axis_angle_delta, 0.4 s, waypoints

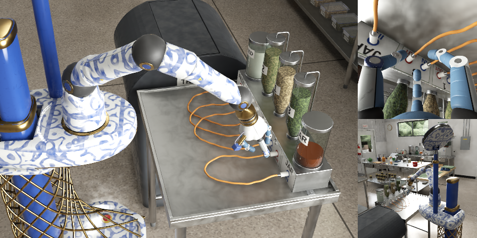R 649 -93 78, 39 11 -91, -27 96 0, 46, tips 0 -31 147, 27 16 147, -27 15 147. Base. Camera 310 -1308 1205, 4 77 -63, 100 -4 2

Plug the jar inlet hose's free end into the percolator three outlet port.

position: -5.8 -3.6 5.4; rotation: 0.23 0.87 0.44 0.2; gripper: 6.0; thumb: 0.0 -0.7 0.0; index: 0.6 0.3 -0.1; middle: -0.6 0.4 0.0
base: 0.0 0.0 0.0
